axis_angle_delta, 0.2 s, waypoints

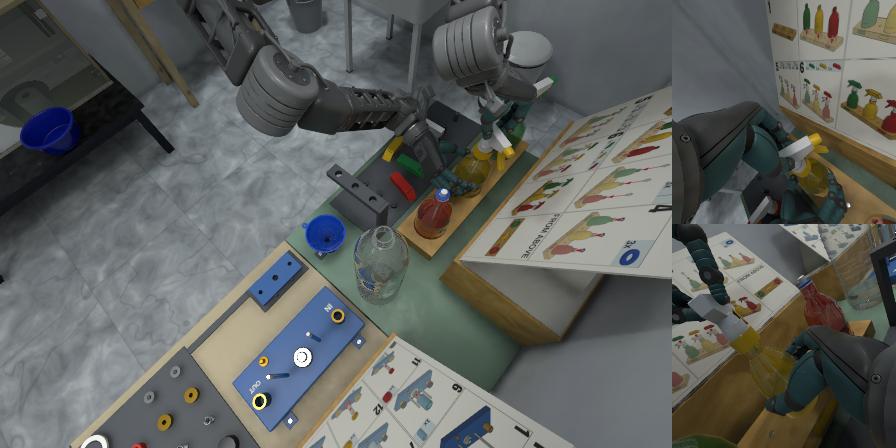R 596 -60 82, 81 47 -36, 50 -87 0, 63, tips 16 7 124, 21 85 125, 4 86 125, -13 84 121. L 602 -54 221, 4 -1 -100, -43 -90 -1, 10, tips 15 -31 124, 24 -56 126, 6 -57 125, -10 -43 55. Base. Camera 692 -522 710, -34 24 -91, 73 68 -9

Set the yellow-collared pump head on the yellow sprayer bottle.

right position: 0.0 0.0 0.0; rotation: 0.88 0.47 0.03 0.2; gripper: 4.8; thumb: 0.1 2.6 -0.3; index: 0.0 -1.2 -0.1; middle: 0.0 -0.7 -0.1; ring: 0.0 -0.4 0.0
left position: 0.0 0.0 -0.4; rotation: 0.00 0.00 -1.00 1.8; gripper: 0.0; thumb: 0.3 -2.2 -0.8; index: -0.3 1.3 -0.5; middle: 0.0 1.0 -0.5; ring: 0.0 0.0 0.0
base: 0.0 0.0 0.0
